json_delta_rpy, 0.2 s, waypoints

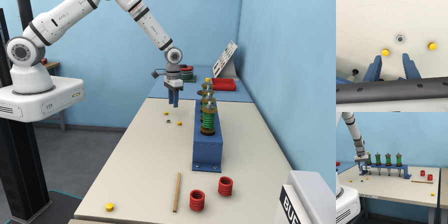R 571 298 107, 2 0 -100, -70 71 -1, 40. Base. Camera 928 -724 507, -32 87 -38, 94 35 1

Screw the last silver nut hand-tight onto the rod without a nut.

{"arm": {"position": {"x": -20.5, "y": 7.1, "z": -46.3}, "rotation": {"roll": -0.6, "pitch": 0.8, "yaw": 18.5}}, "base": {"forward": 0.1, "left": 0.0, "turn_left": 0.0}}
